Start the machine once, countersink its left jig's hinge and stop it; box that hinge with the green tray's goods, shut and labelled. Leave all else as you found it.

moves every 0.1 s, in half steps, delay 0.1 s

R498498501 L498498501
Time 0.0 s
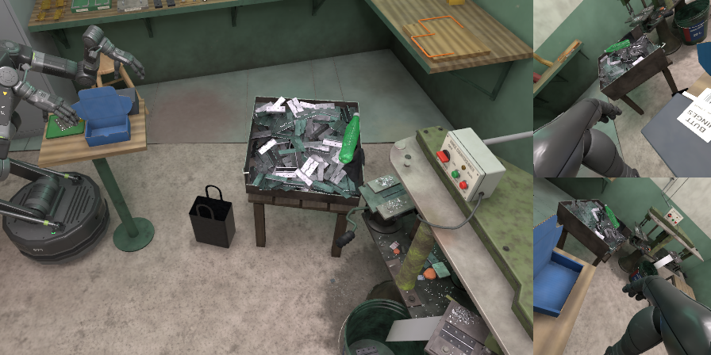C548 R301742553500600500600500499096t515488623i521606624m504606625r487607622l472604602e259743495 L335769658500600500400500501096t515512623i521394624m504394625r487393622l472396602e272782687

R505502502499502494500e494498494 L503470501e512468518
R516510500498506483500e482496485 L510426501e528420539
R522514499498510476500e476494477 L514388504e536382549
R525518500497510474500e473494476 L513378502e534374536
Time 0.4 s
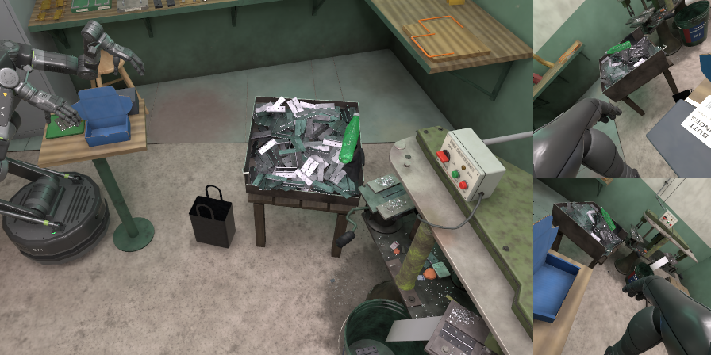C548 R304744553509600499600491496096t515488623i521606624m504606625r487607622l472604602e256743493 L336758658500600500400500501096t515512623i521394624m504394625r487393622l472396602e277769693

R527518499496510472500e479500482 L511386499e525386520
R528520501496510472500e487510489 L510400497499500498500e518402508
R528520501496510472500 L507418496498508492500e507430512
R528520501497510474500 L500440496497518481500e495462528
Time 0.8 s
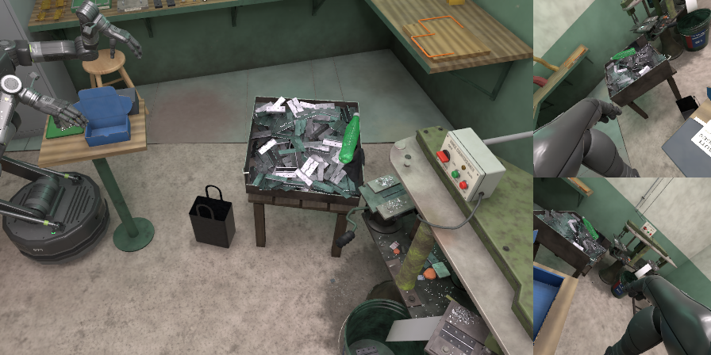C548 R311748553526596495596474490096t515488623i521606624m504606625r487607622l472604602e253744490 L339738657501600500400501502096t515512623i521394624m504394625r487393622l472396602e281750696

R528518501497510474500 L495460496494524473500e484490541
R529520502497510474500 L490470494493526472500e477502549
R529518502498510471500 L489476492493528472500e478510542
R528522501496510472500 L488482491493528472500
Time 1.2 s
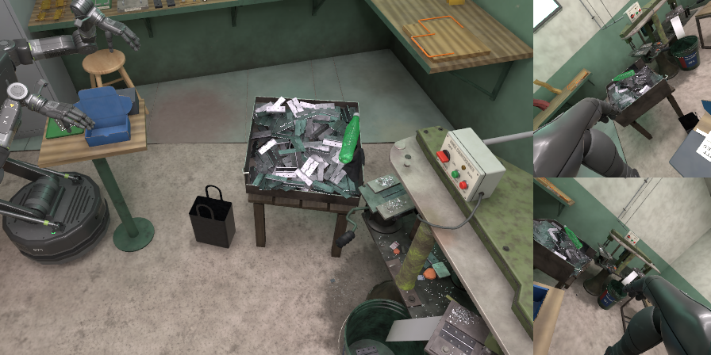C548 R317752552542590491589457484096t515488623i521606624m504606625r487607622l472604602e253748490 L338731656518598495404519519096t515512623i521394624m504394625r487393622l472396602e277748704

R528522501496510472500 L490486490493528472500
R528520501496510472500 L491484491494526473500
R521514500497508479500 L492488493497520479500
hold
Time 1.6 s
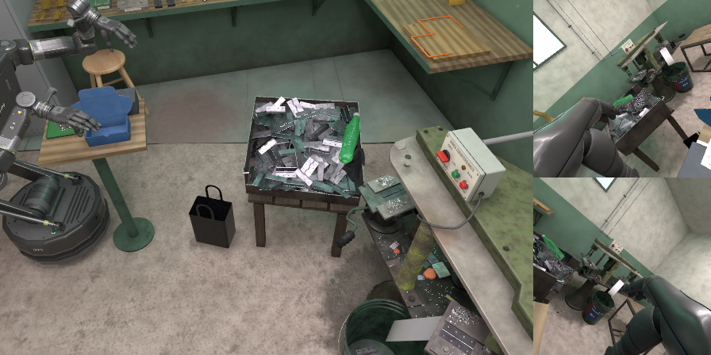C548 R323756552556582485579442480096t515488623i521606624m504606625r487607622l472604602e253753491 L337729653534593487413536534096t515512623i521394624m504394625r487393622l472396602e274754708

R502500499 L496496500498504496500
R498498501
hold
hold
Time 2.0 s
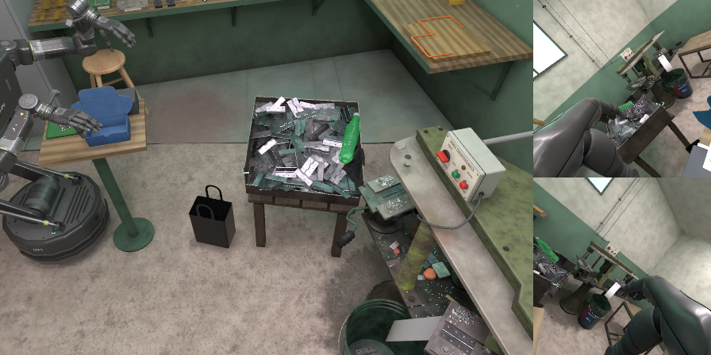C548 R324756552557581485578441480096t515488623i521606624m504606625r487607622l472604602e253754492 L337728653535593486414538535096t515512623i521394624m504394625r487393622l472396602e273755709

hold
R496496500 L497498499
hold
hold
R498496501
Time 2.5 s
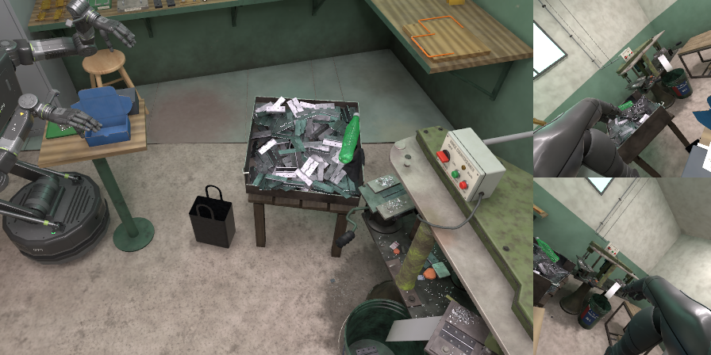C548 R324756552557581485578441480096t515488623i521606624m504606625r487607622l472604602e253754492 L337729653535593486414537535096t515512623i521394624m504394625r487393622l472396602e273755708

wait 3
B500496501
B500491503
B499484506
L497496495 B499477508
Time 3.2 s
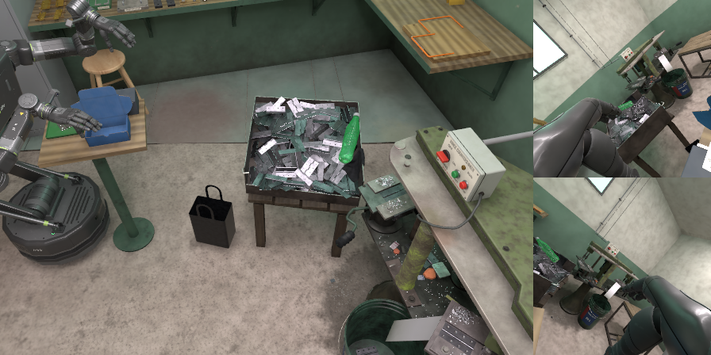C548 R324756551557581485579441480096t515488623i521606624m504606625r487607622l472604602e254754489 L337729653535593486414538534096t515512623i521394624m504394625r487393622l472396602e273755706

B499470509
R497498495502500499500 B499465511
B499459513
B499454516
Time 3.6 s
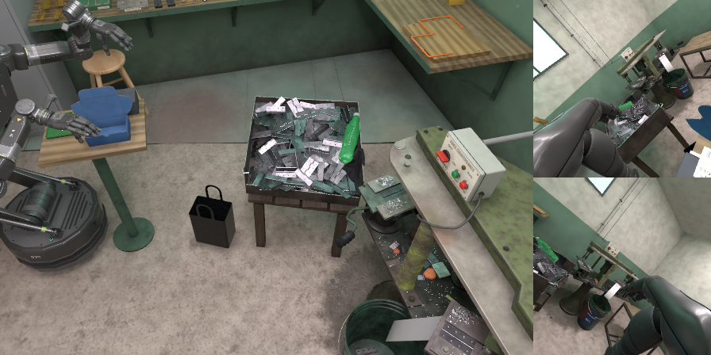C548 R325756542557581487579441482096t515488623i521606624m504606625r487607622l472604602e257754477 L335728644535593487413538532096t515512623i521394624m504394625r487393622l472396602e269755695

B499449517
B499444519
B498439520
B498435521
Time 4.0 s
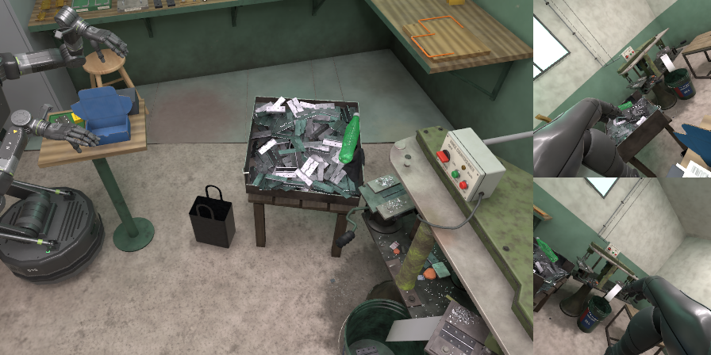C548 R328756528558581490580441486096t515488623i521606624m504606625r487607622l472604602e264754458 L333729630536593488411538527096t515512623i521394624m504394625r487393622l472396602e264755676

B498433522
B499430523
B499427524
R499500498 B499426524
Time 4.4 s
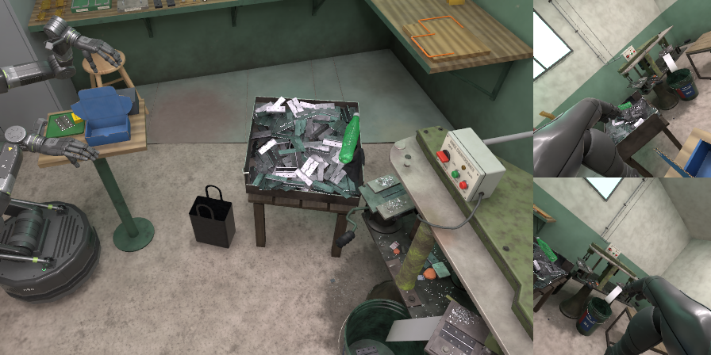C548 R332756508559581494580441491096t515488623i521606624m504606625r487607622l472604602e273754435 L331728611537593491410538522096t515512623i521394624m504394625r487393622l472396602e259755652

B499426525
B499426525
B498426525
B498425524
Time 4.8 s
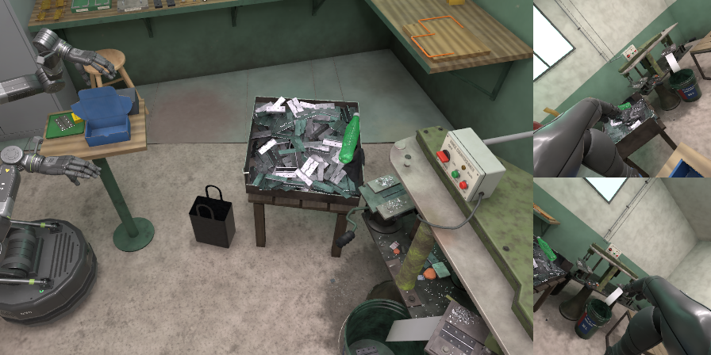C548 R339756488559581498581441497096t515488623i521606624m504606625r487607622l472604602e285754411 L330728590537593494409538515096t515512623i521394624m504394625r487393622l472396602e256755627

B498427524
B499428523
B499432523
B499435522
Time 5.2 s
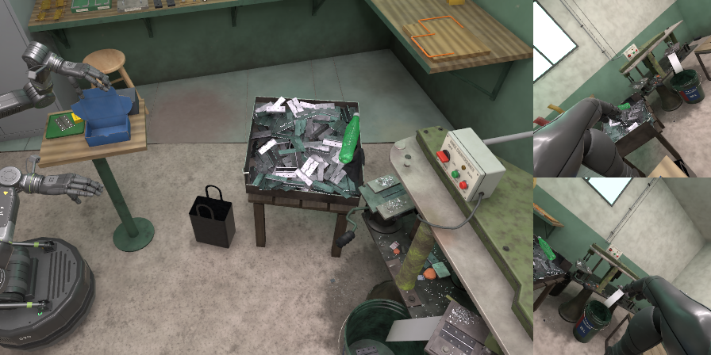C548 R346756468559581502581441502096t515488623i521606624m504606625r487607622l472604602e298754388 L331728569537593496408538509096t515512623i521394624m504394625r487393622l472396602e254755602

B499438521
B499443518
B499447517
B499452516
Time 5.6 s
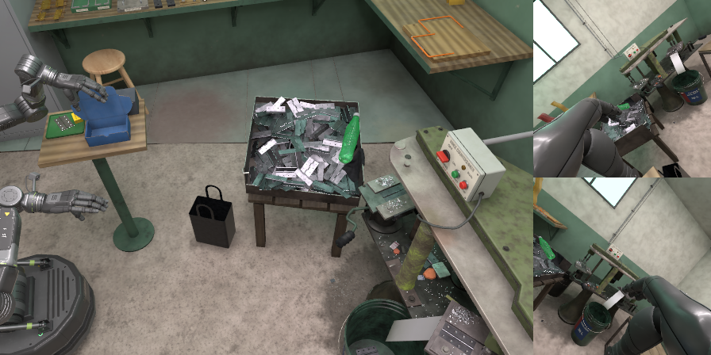C548 R354756453559581505581441507096t515488623i521606624m504606625r487607622l472604602e310754371 L333728553537593498407537504096t515512623i521394624m504394625r487393622l472396602e254755581

B499457514
B498463512
B498469510
B499475508
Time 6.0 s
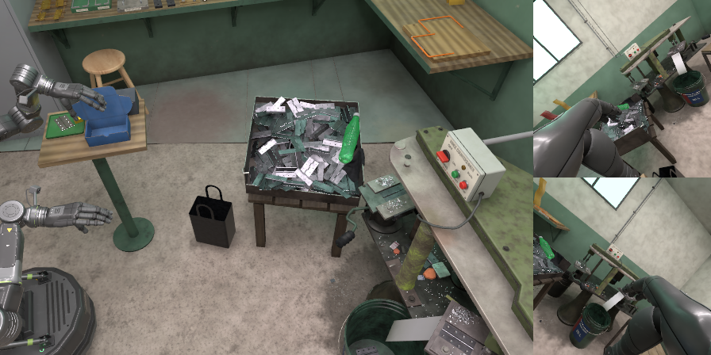C548 R360756442558581508580441510096t515488623i521606624m504606625r487607622l472604602e318754359 L334728541537593500407537500096t515512623i521394624m504394625r487393622l472396602e254755568

B500482506
B500488504
hold
B501498501
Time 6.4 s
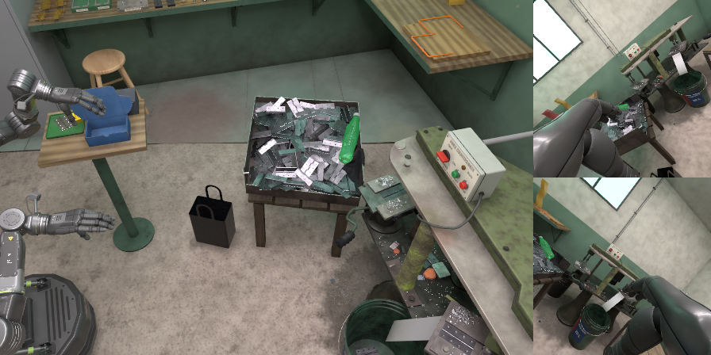C548 R362756438558581509580441511096t515488623i521606624m504606625r487607622l472604602e321754356 L335729537537593500407537499096t515512623i521394624m504394625r487393622l472396602e255755563

B505499500
B510498500
B514497499
B518496499
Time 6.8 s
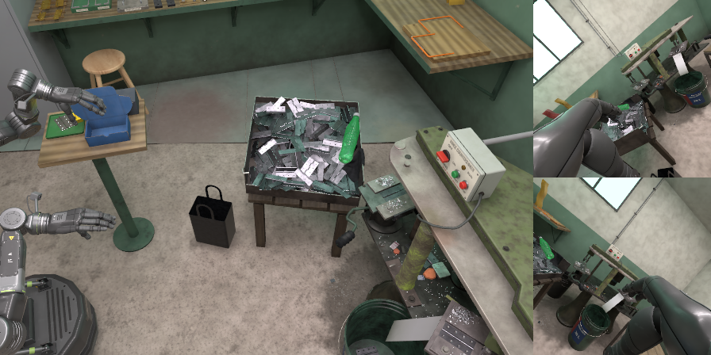C548 R364756439558581508580441511096t515488623i521606624m504606625r487607622l472604602e324754356 L337728538538593500407538499096t515512623i521394624m504394625r487393622l472396602e258755564

B523494499
B527493499
B531492498
B534492498
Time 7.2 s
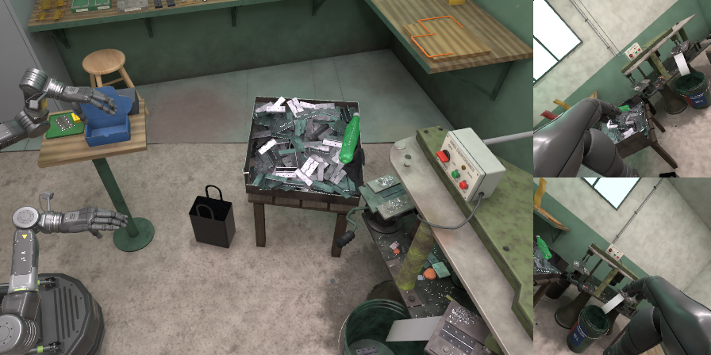C548 R376756440558581508580441511096t515488623i521606624m504606625r487607622l472604602e334754357 L349728539538593500407538499096t515512623i521394624m504394625r487393622l472396602e270755565

B538491498
B542490498
B545489498
B549488498
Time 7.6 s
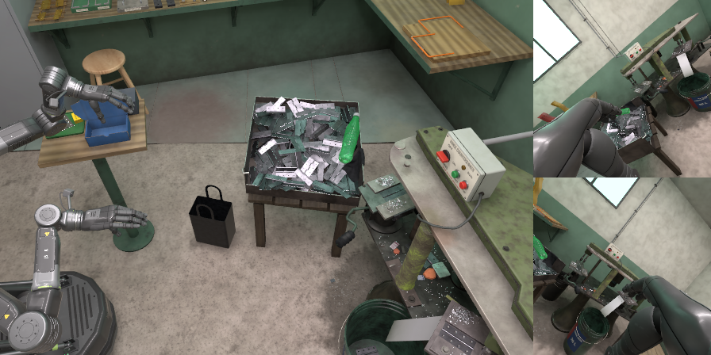C548 R393756442558581508580441511096t515488623i521606624m504606625r487607622l472604602e351754359 L367729541538593500407538500096t515512623i521394624m504394625r487393622l472396602e287755567

B553487497
B555487497
B558486497
B560485497
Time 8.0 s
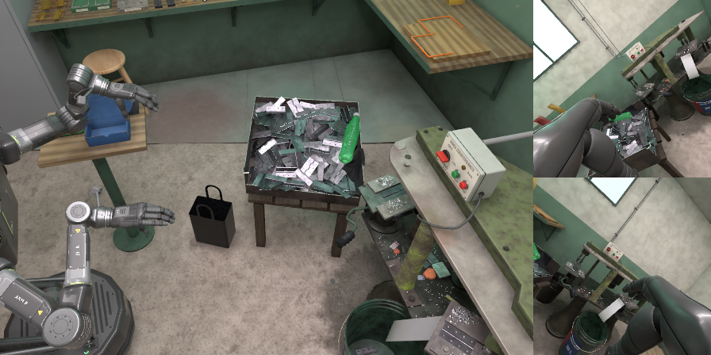C548 R413756443558581507580441510096t515488623i521606624m504606625r487607622l472604602e373754361 L387729542537593500407537500096t515512623i521394624m504394625r487393622l472396602e311755570

B562485497
B564484497
B566484497
B568483496
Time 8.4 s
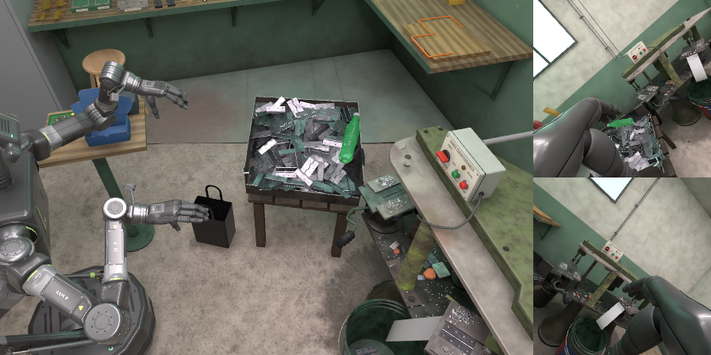C548 R438756446558581507580441509096t515488623i521606624m504606625r487607622l472604602e399754364 L414728545538593499407538501096t515512623i521394624m504394625r487393622l472396602e338755573

B570483496
B570483496
B571483497
B571482497
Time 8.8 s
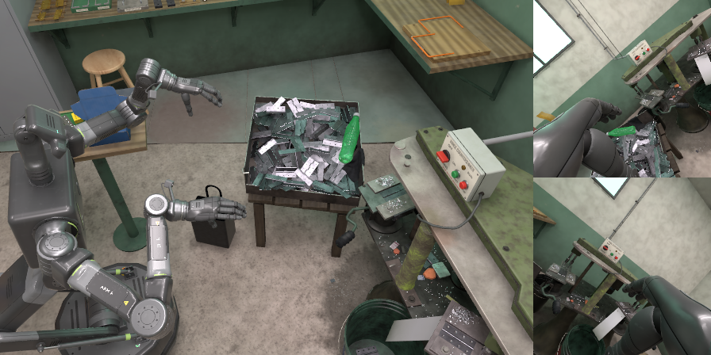C548 R468756448558581506580441508096t515488623i521606624m504606625r487607622l472604602e427754366 L444728547537593499407537502096t515512623i521394624m504394625r487393622l472396602e369755577

B571482497
B571482496
B571483496
B571483496
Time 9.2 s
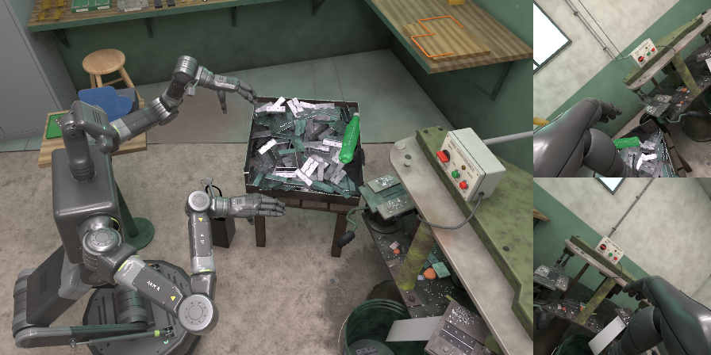C548 R498756449558581506581441508096t515488623i521606624m504606625r487607622l472604602e456754369 L475729549537593499407537503096t515512623i521394624m504394625r487393622l472396602e400755579

B570483496
B568483497
B568483497
B565484497
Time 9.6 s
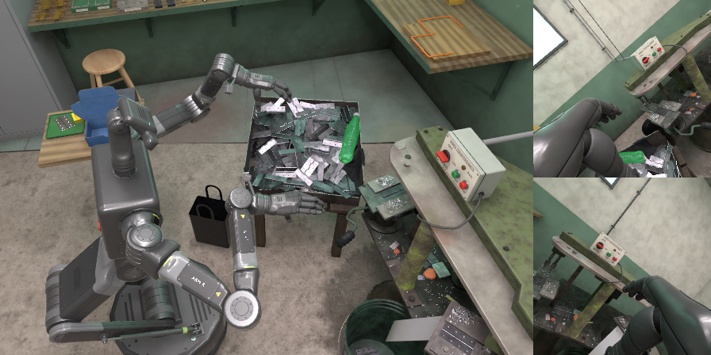C548 R527756451559581505581441507096t515488623i521606624m504606625r487607622l472604602e484754370 L505728551537593498407538504096t515512623i521394624m504394625r487393622l472396602e431755582

B564485496
B562485497
B559485497
B557486497
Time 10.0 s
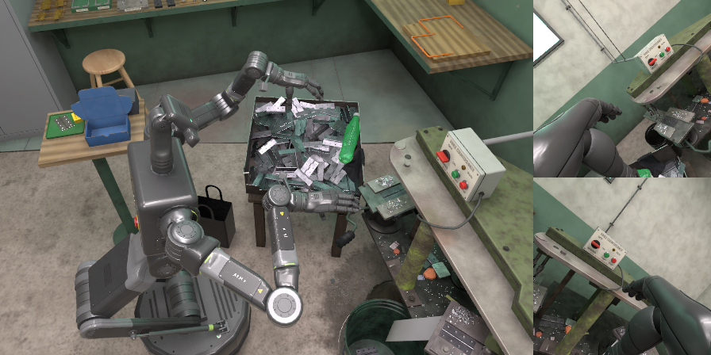C548 R553756452559581505581441506096t515488623i521606624m504606625r487607622l472604602e510754372 L533729552537593498407537505096t515512623i521394624m504394625r487393622l472396602e458755584

B555487497
B552487497
B548488498
B545489498
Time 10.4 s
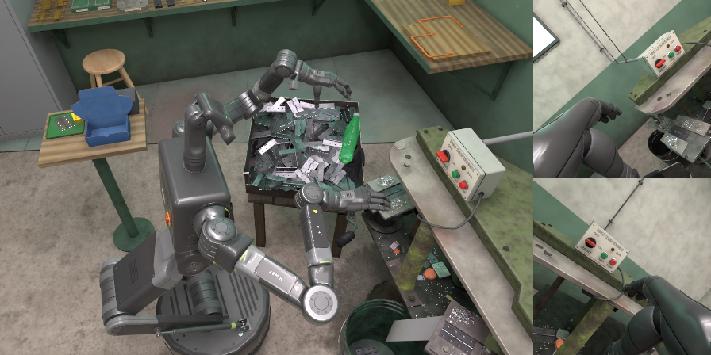C548 R576756453559581504581441505096t515488623i521606624m504606625r487607622l472604602e531754373 L556729553537593498407537506096t515512623i521394624m504394625r487393622l472396602e481755585

B541490498
B537491498
B534492498
B530493499
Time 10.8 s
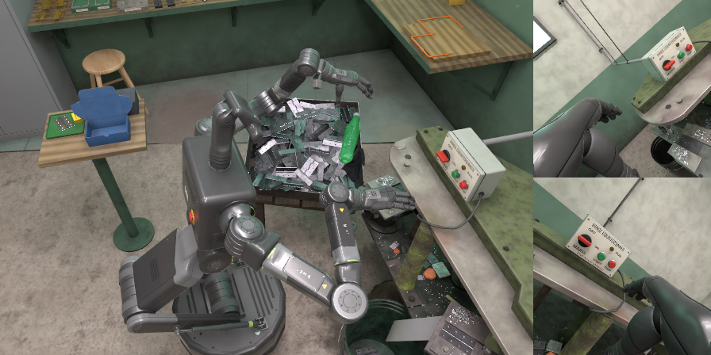C548 R593756453559581504581441505096t515488623i521606624m504606625r487607622l472604602e547754374 L574728553537593497407537506096t515512623i521394624m504394625r487393622l472396602e498755586

B526494499
B522495499
B518496499
B513496499
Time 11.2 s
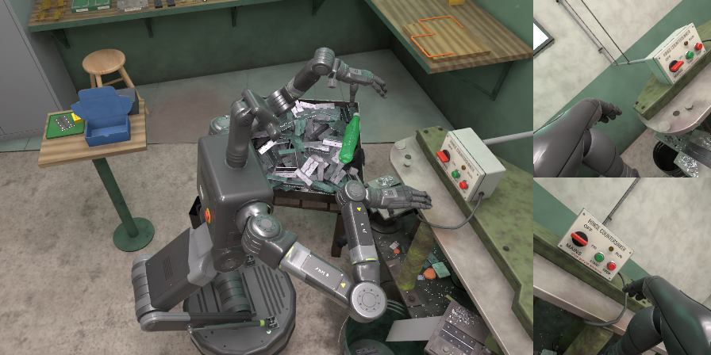C548 R603756453559581504581441505096t515488623i521606624m504606625r487607622l472604602e556754374 L585728554537593497407537506096t515512623i521394624m504394625r487393622l472396602e508755587

B509497499
hold
hold
hold
